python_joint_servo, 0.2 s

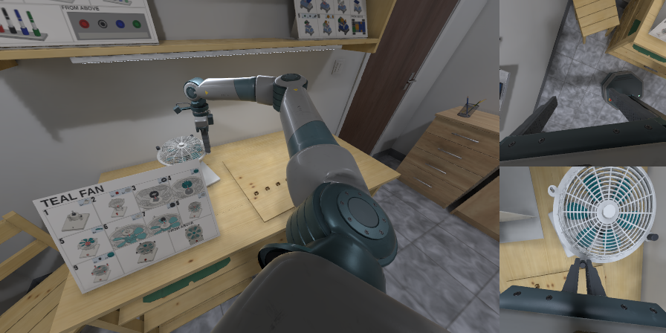R joints 106 60 -108 83 -82 87 -23, 632 -498 168, 0 0 -100, 70 -71 0, 15. L joints 14 116 5 110 121 -98 21, 378 532 386, 0 0 -100, 0 -100 0, 128. Torso joints 671. Base. Head -56 40. Camera 102 -70 606, 43 -63 -64, -83 -56 0
right.servo_j([1.853, 1.043, -1.892, 1.456, -1.424, 1.511, -0.397])
right.gripper.move(0.015)
left.servo_j([0.243, 2.027, 0.088, 1.927, 2.114, -1.718, 0.362])
left.gripper.move(0.128)
torso.move(0.671)
base.move(0.000, 0.000, 0.000)
head.move(-0.971, 0.699)

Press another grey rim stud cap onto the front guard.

right.servo_j([1.837, 1.045, -1.894, 1.460, -1.431, 1.494, -0.394])
right.gripper.move(0.000)
left.servo_j([0.242, 2.027, 0.089, 1.927, 2.114, -1.717, 0.362])
